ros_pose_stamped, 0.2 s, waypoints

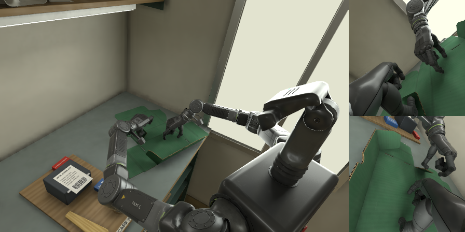R 557 -145 863, 2 2 -100, 34 94 2, 40, tips 11 11 119, 15 88 122, 7 44 74, -10 41 66, -22 39 60. L 642 -33 910, 28 -48 -83, -23 81 -54, 29, tips 19 -16 107, 16 -77 107, 6 -44 74, -10 -40 66, -22 -39 60. Base. Camera -60 448 1621, 59 -56 -58, -60 -79 14
right_pose: {position: {x: 0.5570, y: -0.1454, z: 0.8634}, orientation: {x: 0.173, y: 0.985, z: 0.010, w: 0.007}}
right_gripper: {position: 0.0397}
right_thumb: {thumb_x: 0.0115, thumb_y: 0.0114, thumb_z: 0.1193}
right_index: {index_x: 0.0149, index_y: 0.0884, index_z: 0.1221}
right_middle: {middle_x: 0.0066, middle_y: 0.0439, middle_z: 0.0742}
right_ring: {ring_x: -0.0096, ring_y: 0.0405, ring_z: 0.0659}
right_little: {little_x: -0.0215, little_y: 0.0393, little_z: 0.0598}
left_pose: {position: {x: 0.6424, y: -0.0326, z: 0.9103}, orientation: {x: -0.154, y: 0.945, z: -0.270, w: 0.103}}
left_gripper: {position: 0.0289}
left_thumb: {thumb_x: 0.0187, thumb_y: -0.0162, thumb_z: 0.1068}
left_index: {index_x: 0.0163, index_y: -0.0767, index_z: 0.1073}
left_middle: {middle_x: 0.0062, middle_y: -0.0435, middle_z: 0.0745}
left_ring: {ring_x: -0.0098, ring_y: -0.0401, ring_z: 0.0660}
left_little: {little_x: -0.0216, little_y: -0.0391, little_z: 0.0598}
base: {forward: 0.0000, left: 0.0000, turn_left: 0.000}

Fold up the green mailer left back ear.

right_pose: {position: {x: 0.5554, y: -0.1466, z: 0.8487}, orientation: {x: 0.173, y: 0.985, z: 0.000, w: 0.002}}
right_gripper: {position: 0.0459}
right_thumb: {thumb_x: 0.0105, thumb_y: 0.0084, thumb_z: 0.1203}
right_index: {index_x: 0.0143, index_y: 0.0953, index_z: 0.1222}
right_middle: {middle_x: 0.0066, middle_y: 0.0439, middle_z: 0.0743}
right_ring: {ring_x: -0.0096, ring_y: 0.0406, ring_z: 0.0660}
right_little: {little_x: -0.0214, little_y: 0.0393, little_z: 0.0598}
left_pose: {position: {x: 0.6308, y: -0.0271, z: 0.9203}, orientation: {x: -0.139, y: 0.952, z: -0.259, w: 0.090}}
left_gripper: {position: 0.0291}
left_thumb: {thumb_x: 0.0175, thumb_y: -0.0149, thumb_z: 0.1065}
left_index: {index_x: 0.0160, index_y: -0.0765, index_z: 0.1069}
left_middle: {middle_x: 0.0062, middle_y: -0.0435, middle_z: 0.0753}
left_little: {little_x: -0.0214, little_y: -0.0391, little_z: 0.0599}
base: {forward: 0.0000, left: 0.0001, turn_left: 0.000}
